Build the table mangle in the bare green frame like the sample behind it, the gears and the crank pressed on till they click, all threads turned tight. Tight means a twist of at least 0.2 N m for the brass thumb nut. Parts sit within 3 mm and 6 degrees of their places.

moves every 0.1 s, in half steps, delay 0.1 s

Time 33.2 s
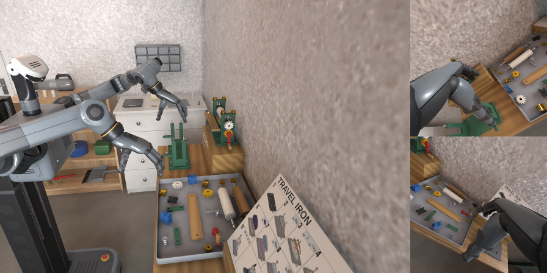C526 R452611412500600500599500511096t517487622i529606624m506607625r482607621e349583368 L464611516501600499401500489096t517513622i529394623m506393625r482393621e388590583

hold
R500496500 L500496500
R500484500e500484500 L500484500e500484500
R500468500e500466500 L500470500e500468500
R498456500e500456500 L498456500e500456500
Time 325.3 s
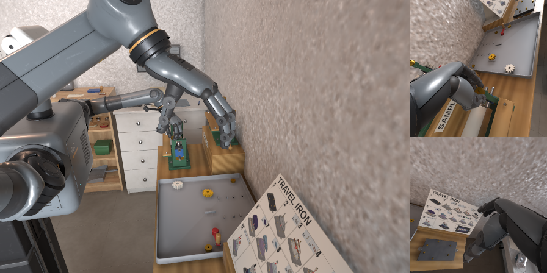C526 R496548347500600500598500479096t517487622i529606623m506607625r482607621e418546294 L460647541499600500422500562016t518470623i525438624m506437624r487459558e361606530

L502498500500582500500t500501500i500499500m500499500r500501501
L500498500500550500500
L500498500500520500500t499501500i500499500m500498500
L500500500500486500500t499501500i500498500m500497500
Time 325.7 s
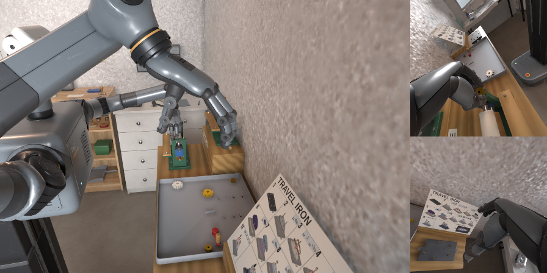C526 R496548347500600500598500479096t517487622i529606623m506607625r482607621e418546294 L461647542500600500470500595020t518472623i525436625m506436624r487459558e376605533

L500500500500454500500t499503500i500496500m500496500
L498500498500424500500t500503499
L498500498500402500500
L498500498500390500500t500501500i500499500r500500503
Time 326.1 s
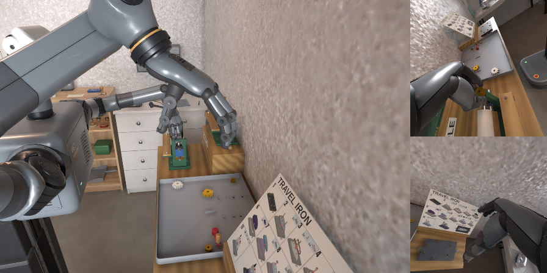C526 R496548347500600500598500479096t517487622i529606623m506607625r482607621e417546294 L461647542500600500443500582026t517475623i525433625m506433624r487459558e368605532

L500498498500388500500i500499500m500499501r500501506
L502498498500392498500i500499500e433500473
L502498498500396498500i500499500r500500505
L502500498502396500500m500499500r500500504e479544475
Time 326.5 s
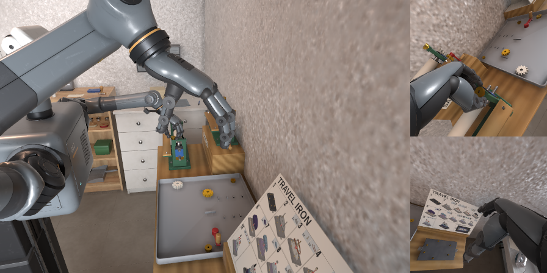C526 R496548347500600500598500479096t517487622i529606623m506607625r482607621e417546294 L460647542499600499401499515028t517476623i525431625m506431625r487460563e351604526

L502500500502392500500
L504500500502388498500
L504500500502388500500
L504498500502394500500t500497500i500504500m500505500
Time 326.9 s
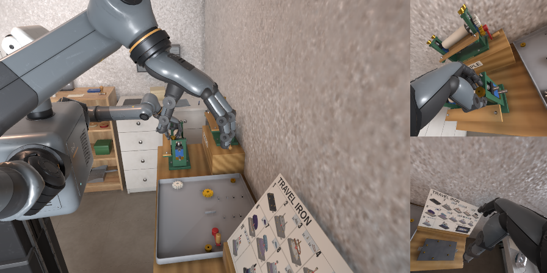C526 R496548347500600500598500479096t517487622i529606623m506607625r482607621e418546294 L461647542500600499420499440029t517476623i526431625m506430625r487460567e351612523

L504498502502410500500t500496500i500505500
L502500502502436500500m500505500
L500500500500468502500t499497501i500505500m500505500
L498498500500490502500t500502500i500505500m500503500
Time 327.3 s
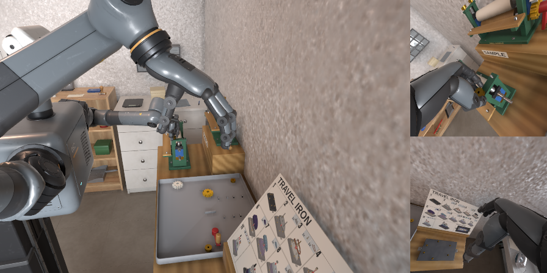C526 R496548347500600500598500479096t517487622i529606623m506607625r482607621e418546294 L462647542501600500472500404022t517473623i525435625m506435625r487460567e364616527

Li500503500m500500499
Lt501491498i500504499m500505498r500500499
L498500498500512500500t502477493i499510496m500511495r500500497
L498502498500536500500t504464485i499518493m500518492
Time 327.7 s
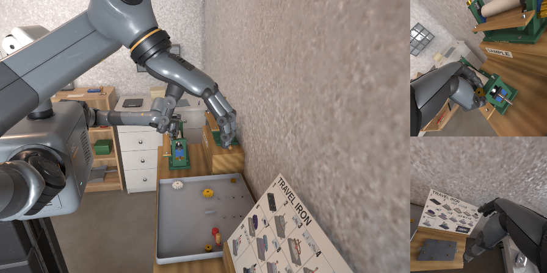C526 R496548347500600500598500479096t517487622i529606623m506607625r482607621e418546294 L461647542500600500477500403021t517473623i525437625m506436624r487460567e366616527

L496502498500564502500t504467486r500500497
L496502500500590502500t503471488i499515494m500515493r500500497
L496502500500606500500t503468486i499518493m500517492r500500497
L496500500500612498500t503464483i498519492m500519491r500500497
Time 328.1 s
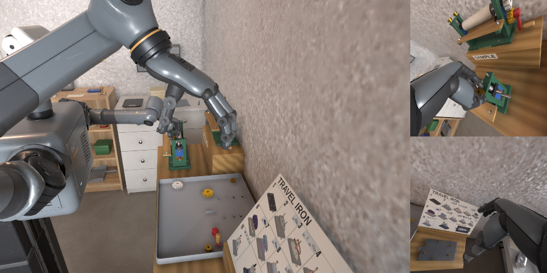C526 R496548347500600500598500479096t517487622i529606623m506607625r482607621e418546294 L461647541499600500438499422016t518470623i525438624m506437624r487460563e356614525

L498500502498610500500t504463482i498521491m500520490r500500497
L498500502500608500500
L498500502500606498500r500499498
L500500502498608500500
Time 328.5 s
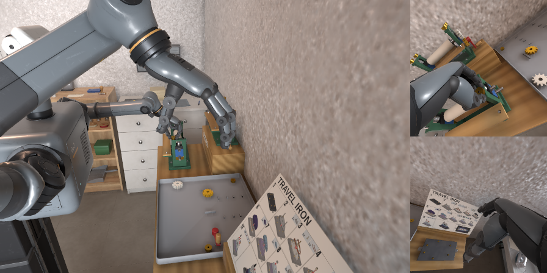C526 R496548347500600500598500479096t517487622i529606623m506607625r482607621e418546294 L461647541499600500400499491015t518469623i525438624m506438624r487460559e349608524

L500500502498614500500
L500500502498616500500t503463482r500499499
L500500500500612500500t502471488i499516494m500515493
L502500500500596500500t501490497i500505498m500505498
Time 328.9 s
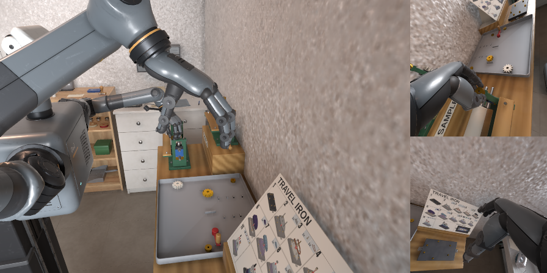C526 R496548347500600500598500479096t517487622i529606623m506607625r482607621e418546294 L460647542500600500426500567015t518469623i525438624m506438624r487459558e362605530

L502498500498574500500t500501500i500499500m500499500r500501501
L500498500500542500500t500501500i500499500
L500500500500512500500t499501500i500499500m500498500
L500500498500476502500t500501500i500498500m500497500
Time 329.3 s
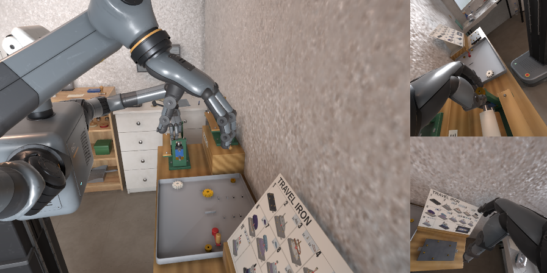C526 R496548347500600500598500479096t517487622i529606623m506607625r482607621e418546294 L461647542500600500471501596019t518472623i525436624m506437624r487459558e376605533

L500500498500444500500t499504500i500495500m500494500r500500501
L498500498500416500500t499504500i501495500m500495500r500500504
L498500500500396500500t499504500i500497500r500501506
L498498500500390500500t499501500r500501506
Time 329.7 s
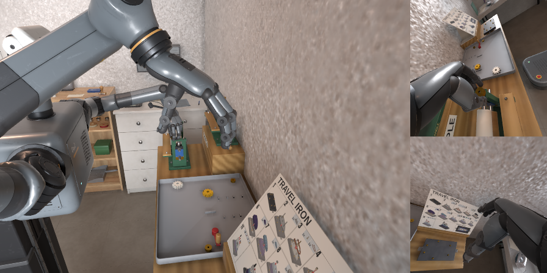C526 R496548347500600500598500479096t517487622i529606623m506607625r482607621e418546294 L461647542500600500439500579028t518475623i525432625m506432624r487459560e367604531

L500498498500390500500r500500504e419500470
L502498498500394500500
L502500498502398498500r500500502e463520476
L502500498502398498500r500500501e485546477
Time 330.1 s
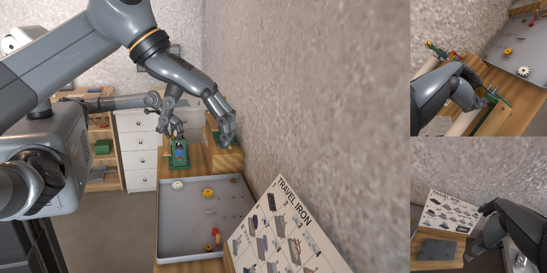C526 R496548347500600500598500479096t517487622i529606623m506607625r482607621e418546294 L460647542499600499401499510030t517477623i526431625m506431624r487460566e351604526

L502500498500392498500
L504498500500388500500
L504500500502386500500
L504498502504396500500t500496500i500504500m500504500
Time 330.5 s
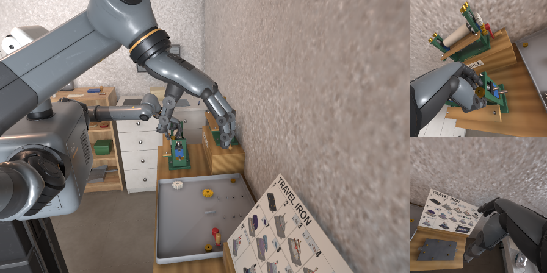C526 R496548347500600500598500479096t517487622i529606623m506607625r482607621e418546294 L461647541500600498422499437030t517476623i526431625m506431624r487460567e351611524

L502498502502414500500
L502498502502442500500i500505500m500504500
Lt500497500i500505500m500504500
L498500500500494502500t500497500i500505500m500504500
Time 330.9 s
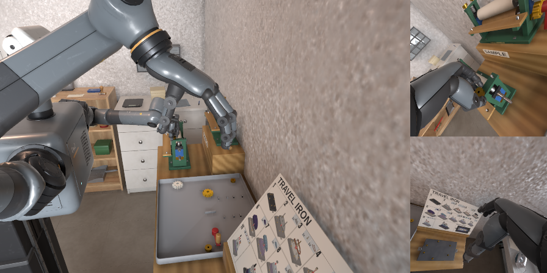C526 R496548347500600500598500479096t517487622i529606623m506607625r482607621e418546294 L462647542501600500474500403023t517473623i525434625m506434624r487460567e364615527

Lt500502500i500505500m500499500
L498500500t501493499i500504499m500503499
L498500500500514500500t502477492i499512495m500511495r500500498
L496502498500538500500t504463484i498519492m500518492r500500497
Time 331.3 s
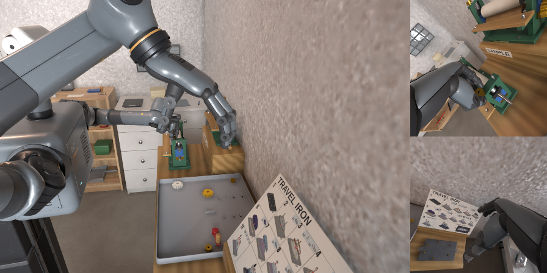C526 R496548347500600500598500479096t517487622i529606623m506607625r482607621e418546294 L462647542500600500477500403021t517473623i525437625m506435624r487460567e366615528

L496502498500566500500t504463483m500517492
L496500500500590500500i498519492r500500497
L496500502500604500500t504463482m500519491r500500497
L496500502500608500500
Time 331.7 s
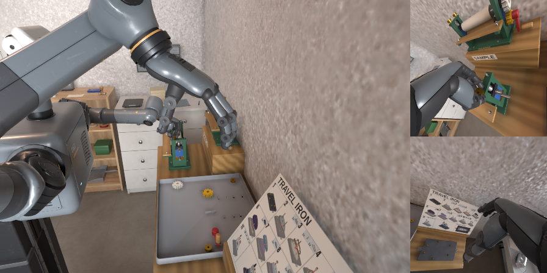C526 R496548347500600500598500479096t517487622i529606623m506607625r482607621e418546294 L461647541500600499437499422015t517469623i525439624m506436624r487460563e355613525

L496500504500596500500r500500497
L496500506500578498500
L498500506500562498500
L500500506500554498500m500520490r500499498
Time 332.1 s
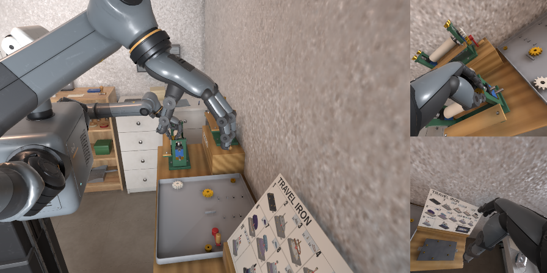C526 R496548347500600500598500479096t517487622i529606623m506607625r482607621e417546294 L461647541500600499402499481013t518468622i525441623m506436624r487460560e349608524

L500500508500550500500
L500500508500550500500
L502500508500550500500t503465483i499516493r500499499
L502500506500548500500
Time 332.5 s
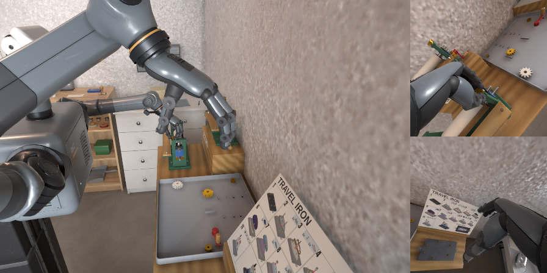C526 R496548347500600500598500479096t517487622i529606623m506607625r482607621e418546294 L460647541500600499402500519013t519468622i525441623m506436624r487459558e352607526

L502500506500548500500
L502500506500550500500t501465482r500499499e535490516
L502498506500544500500
L504498504500530500500
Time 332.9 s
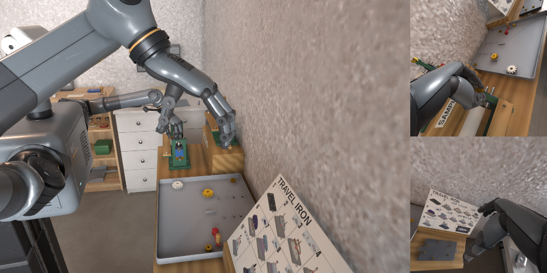C526 R496548347500600500598500479096t517487622i529606623m506607625r482607621e418546294 L460647541500600499415500552013t520468622i525441623m506437624r487458557e358606529

L504498504500520498500
L504498504500518498500
L504498504500518500500t499466483
L504498504502518500500
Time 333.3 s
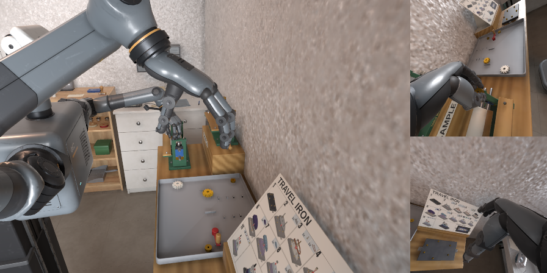C526 R496548347500600500598500479096t517487622i529606623m506607625r482607621e418546294 L460647541500600499425501567013t520467622i525440623m506436624r486457557e362605530

L504498504502518500500
L504498504500518500500
L506500504500518500500
L506498502500518500500
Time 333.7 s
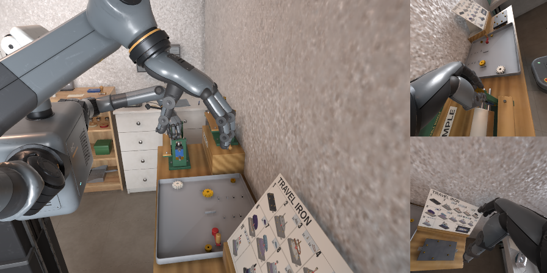C526 R496548347500600500598500479096t517487622i529606623m506607625r482607621e418546294 L460647541500600499434500575013t520467622i525441623m506437624r486457557e365605531

L504498502500518500500t498466483
L506500502500518500500
L506498502500518498500
L506498502500518498500
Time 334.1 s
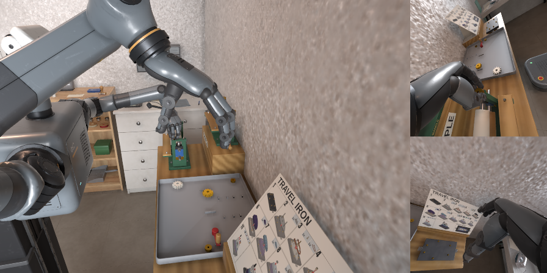C526 R496548347500600500598500479096t517487622i529606623m506607625r482607621e418546294 L460647541499600499444500583013t520468622i525441623m506437624r486457557e368605532

L506500502502518500500t497466483i499516494
L502502500500498500500
hold
hold
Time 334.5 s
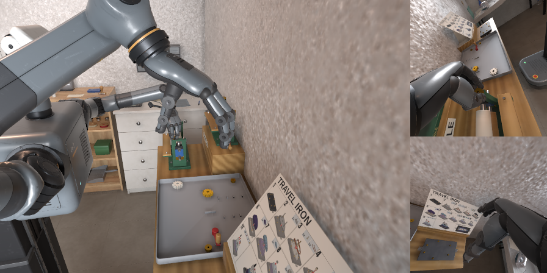C526 R496548347500600500598500479096t517487622i529606623m506607625r482607621e418546294 L460647541500600499449500586013t517468622i525441623m506436624r486457557e370605532

Li499513494m500522489
hold
L508500502500502500500
L508500502500512500500
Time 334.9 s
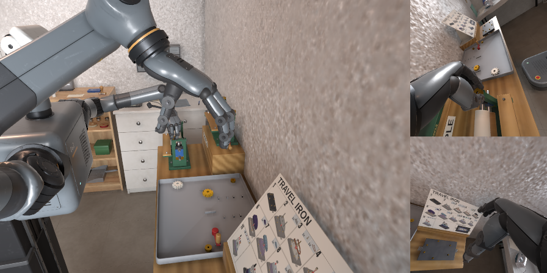C526 R495548347500600500598500479096t517487622i529606623m506607625r482607621e418546294 L459647541500600499448501585013t515468622i524442623m506435624r486457557e369605532

L508500502500524500500
L508500502500530500500t503465482m500523488
L508500500500530500500
L508500500500530498500
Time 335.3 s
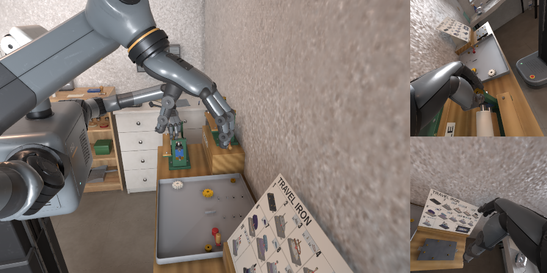C526 R495548347500600500598500479096t517487622i529606623m506607625r482607621e418546294 L459647541500600499460501592013t515468622i525442623m506435624r486457557e373605532

L508500500500530498500
L508500500500530500500
L508500498500532500500
L508500498502532500500e528484505
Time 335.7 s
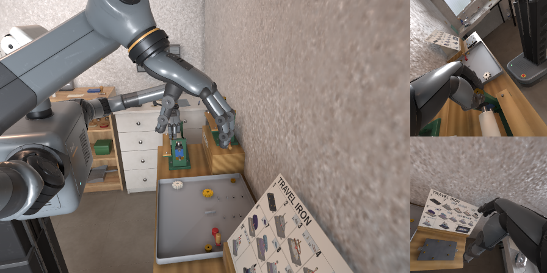C526 R495548347500600500598500479096t517487622i529606623m506607625r482607621e418546294 L459647542500600498480502598013t515468622i525442623m506435624r486457557e379606533

L506500498500530500500e524474507
L506500498500522500500
L506500496500516498500e512492503
L506500496500514498500
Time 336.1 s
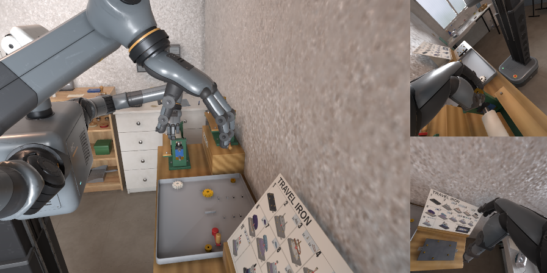C526 R496548347500600500598500479096t517487622i529606623m506607625r482607621e418546294 L459647542499600499499501600013t517468622i525442623m506436624r486457557e383602534

L502500500500498500500
hold
hold
hold
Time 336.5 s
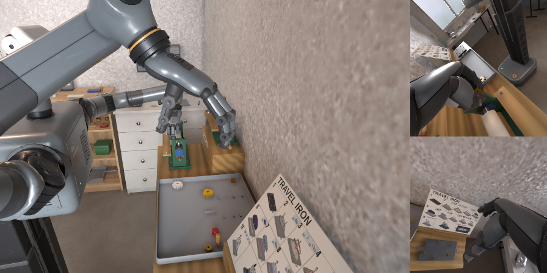C526 R496548347500600500598500479096t517487622i529606623m506607625r482607621e418546294 L459647542500600499500501600013t517467622i525442623m506435624r486457557e383601534

hold
Lt501471487i499510496m500519491
Lt500488496i500504498m500508497
Lt500501500i500499500m500500501
Lt500501500i500499500m500499500
Lt499501500i500499500m500498500
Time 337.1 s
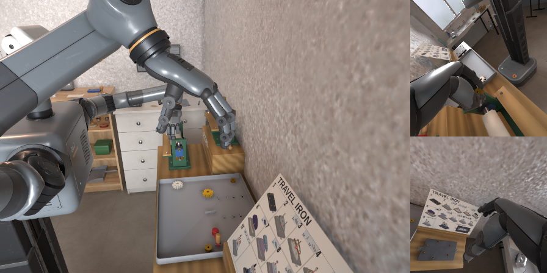C526 R496548347500600500598500479096t517487622i529606623m506607625r482607621e418546294 L460647542500600499500501600016t517469622i525440623m506434624r486457557e383601534

Lt499501499i500498500m500498499
Lt499505500i501494501m500495500r500500501
Lt500507501i501492501m500494500r500501505
Li501491501m500496500r500503506
Lt500503501i500495500m500500501r500502507
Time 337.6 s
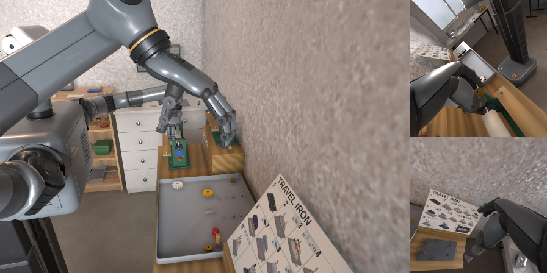C526 R496548347500600500598500479096t517487622i529606623m506607625r482607621e418546294 L460647542500600499500501600026t516474622i525435624m506429624r487458558e383602534

Li500498500m500503500r500501505
Lr500500504
L500500500500498500500
L500500500500478500500e478488501
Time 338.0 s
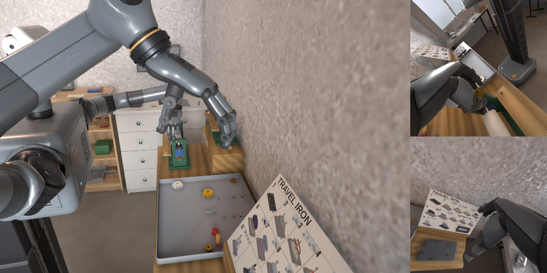C526 R496548347500600500598500479096t517487622i529606623m506607625r482607621e418546294 L460647542500600499500501600031t517477623i526430624m506430624r487460565e383602534

L500500498500450502500
L498500498500422502500
L496500498500404500500
L498498500502394500500
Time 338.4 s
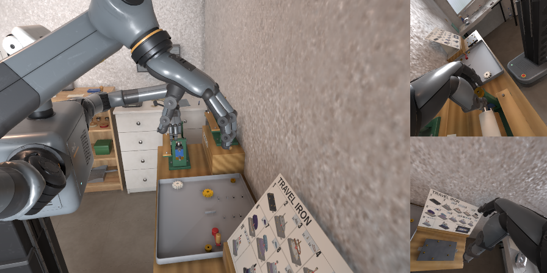C526 R496548347500600500598500479096t517487622i529606623m506607625r482607621e418546294 L460647542499600499467500594031t517477623i526430624m506430624r487460566e374598534

L500498500502392500500
L502500502502396498500
L502500508502400498500i500499500m500503499
L503500516502410498500t500496500i500504500m500503498
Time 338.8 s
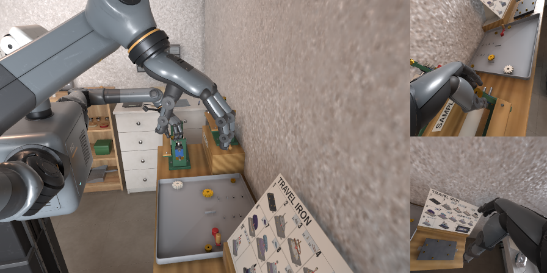C526 R495548346500600500598500479096t517487622i529606623m506607625r482607621e418546294 L459647540498600499411499545035t517477623i526430624m506423626r487460566e355593530

L505500524502424498500m500504498
R503498520 L503500532504446498500t500496500m500503498
L500500540504472498500t500497500i500504500
R499496520 Lt500497500i500504500m500502499
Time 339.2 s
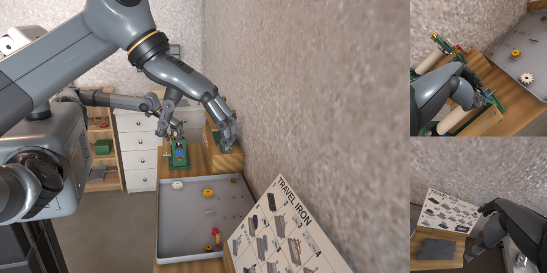C526 R496549344500600500598500479096t517487622i529606623m506607625r482607621e417546294 L460647536498600497400498496029t517473623i525433624m506422626r487460566e348591527

L494498544i500504500
Lt500497500i500504500
L496500544t500497500i500504500
Lt500506500i500496500m500509498
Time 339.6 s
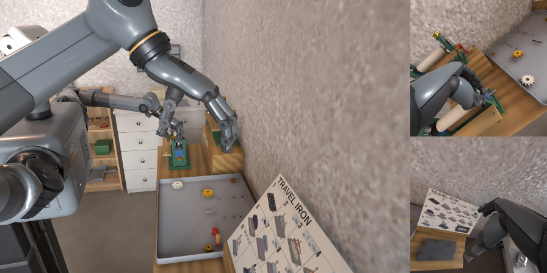C526 R496549345500600500598500479096t517487622i529606623m506607625r482607621e417546294 L460647536499600496400499494025t517470623i525438624m506421626r487460566e348591527

L495500528504494500500i501491500m500511498
L494502510500500502500m500512498e494498498
L492498504m500513497e494496498
L494490506502498500500m500513496e494498498
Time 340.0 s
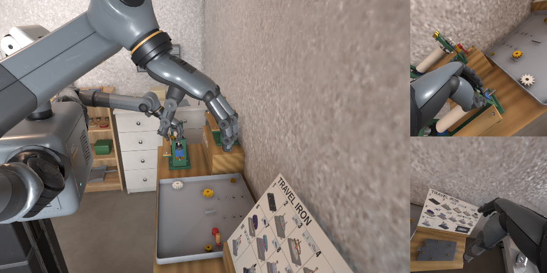C526 R497549346500600500598500479096t517487622i529606623m506607625r482607621e418546294 L460647536499600495400498496031t517475623i525432624m506424626r487460566e348591527

R494498496 L499490520506494500500e498500500
L502494536508488498500e504494502
R498500498 L503500532508490498500e504494502
R498500502 L497504520
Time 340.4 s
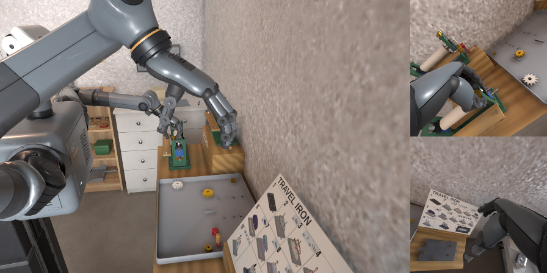C526 R496548347500600500598500479096t517487622i529606623m506607625r482607621e418546294 L460645539500600497400499492030t517476623i526430624m506431624r487460566e347590527

Lm500502499
Lm500501500
Lm500499501
L502504498
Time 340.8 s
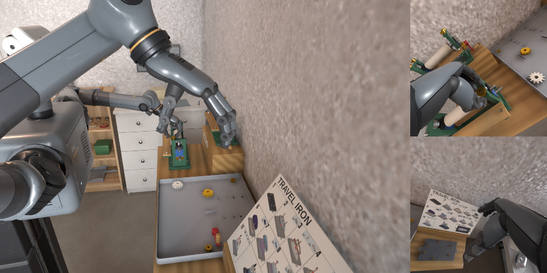C526 R496548347500600500598500479096t517487622i529606623m506607625r482607621e418547294 L460646542500600499400500490028t517476623i526430624m506435623r487460566e347590527

L504508498502500500500t500499500i500501500m500499501
L504508498t500495500i500504500m500498501
R500500504 L500502500m500498501
Lt500496500i500504500m500498501
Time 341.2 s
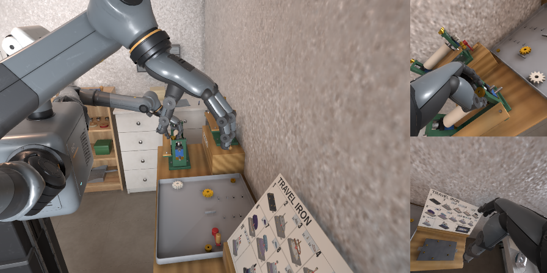C526 R496548347500600500598500479096t517487622i529606623m506607625r482607621e418547294 L461647542500600500400500490027t517475623i526431624m506433624r487460566e348589527

Lt500496500i500504500
R500498498 L500500500i500504500
Lt500498500i500501500m500502500
Lt501487496i500506498m500507497r500500498
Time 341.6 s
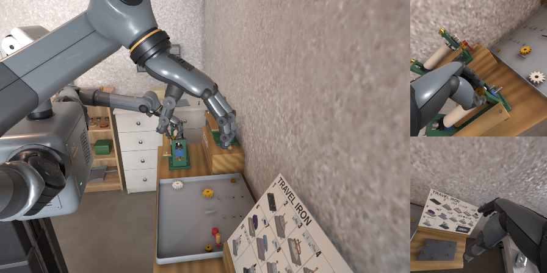C526 R496548347500600500598500479096t517487622i529606623m506607625r482607621e418546294 L460647542500600500400500490022t517471624i525435625m506431625r487460566e348589527

Lt503478492i499510496m500511495r500500497
Lt503476491i499512496m500511496
Lt503473489i499514495m500511496r500500497
Lt503470487i499516494m500513495r500500497
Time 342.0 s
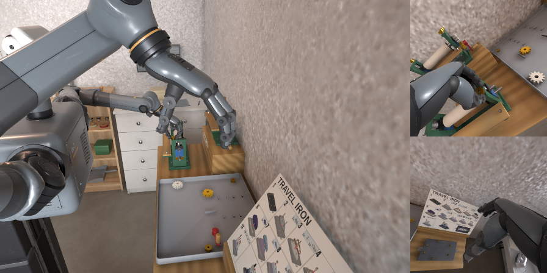C526 R496548347500600500598500479096t517487622i529606623m506607625r482607621e418546294 L460647542500600500400500490017t517468623i525436624m506435623r487460564e348590527

Lt504467485i499518494m500515494
Lt504464482i498520493m500517493r500500497
hold
Lt504463481i498520492m500517492r500499497
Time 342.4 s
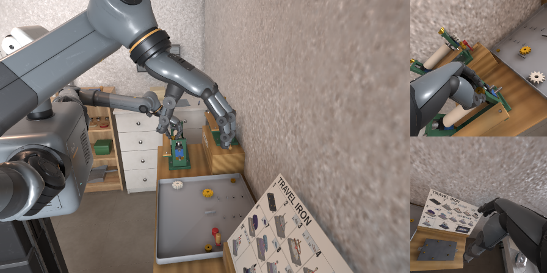C526 R496548347500600500598500479096t517487622i529606623m506607625r482607621e418546294 L460647541500600500400500490016t518468623i525437624m506436623r487460561e348590527

L502498502500510500500
L504498502500522500500
L504498502500528500500r500499499
L504498502500530500500
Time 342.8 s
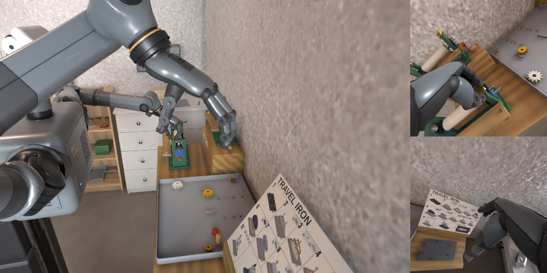C526 R496548347500600500598500479096t517487622i529606623m506607625r482607621e418546294 L460647541500600500400500497015t518468623i525437624m506436623r487459558e349589527

L504498500500530500500
L502498500500530500500
L502496500500526500500
L504496502500518500500t499463480r500499499
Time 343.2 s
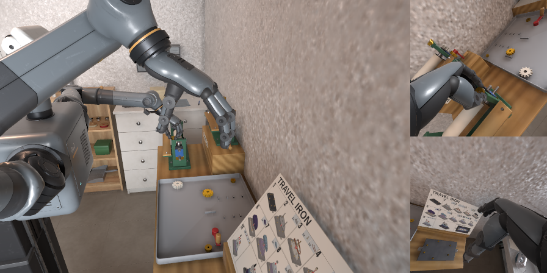C526 R496548347500600500598500479096t517487622i529606623m506607625r482607621e418546294 L460647541500600500402500518014t521467623i525438624m506436623r487458557e351590528

L504498500500512500500
L502496500500512500500
L504498500500512500500
L504498500500512500500
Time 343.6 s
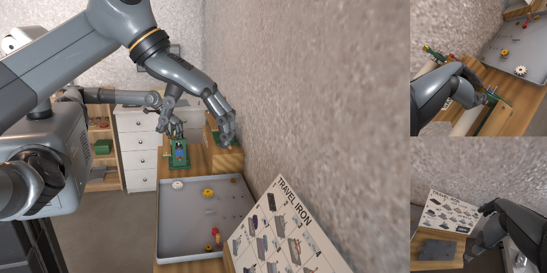C526 R496548347500600500598500479096t517487622i529606623m506607625r482607621e418546294 L460647542500600499404500528014t521467623i525437624m506436623r486457556e352590529

L504496498502512500500
L504498498502512500500t500463481
L504498498500510500500
L502496498500510500500e506496502
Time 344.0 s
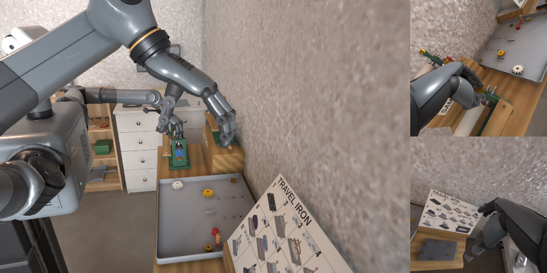C526 R496548347500600500598500479096t517487622i529606623m506607625r482607621e418546294 L460647542499600500406499535014t518467623i525437624m506437623r486457556e354591530

L502496498500512500500e510492504
L504498496500514500500
R500500498 L500500498500498500500
hold
